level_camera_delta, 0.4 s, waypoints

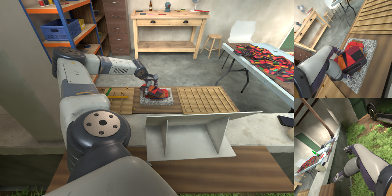R 540 335 -156, 30 30 91, 95 1 -32, 96, tips 15 -12 123, 21 106 124, 4 106 125, -13 107 122, -28 104 102. L 26 532 687, 0 100 -1, -59 0 -80, 88, tips 16 2 125, 23 -101 125, 6 -101 125, -10 -42 56, -22 -42 51. Base. Head 62 41. Camera 618, 0 66 75, 100 0 0

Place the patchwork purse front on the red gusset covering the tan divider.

R500500500 L532501511501443500485t500490501i501506502m500505500r500500500l501501501 B500500500
